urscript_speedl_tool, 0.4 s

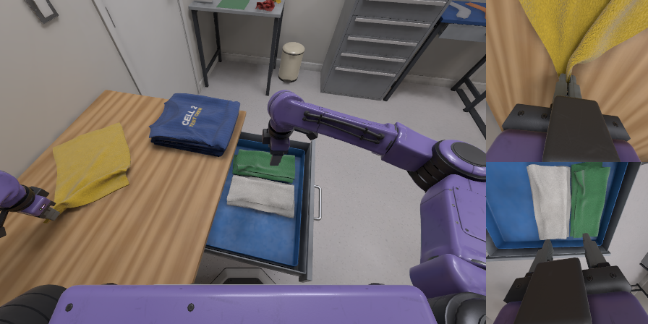R 102 526 390, 0 99 10, 0 -10 99, 60. L -613 614 212, -15 99 3, 97 16 -20, 7. Base. Head 0 56. Camera 1481, 0 83 56, 100 0 0

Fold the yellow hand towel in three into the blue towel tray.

speedl(in_tool([0.005, 0.000, 0.000, 0.00, 0.00, 0.00]), a=5) # right
rq_move(93) # right
speedl(in_tool([0.080, 0.034, -0.006, -0.01, 0.02, 0.15]), a=5) # left
rq_move(237) # left
set_base([0.015, 0.000, 0.153])
set_head([0.00, 0.00])
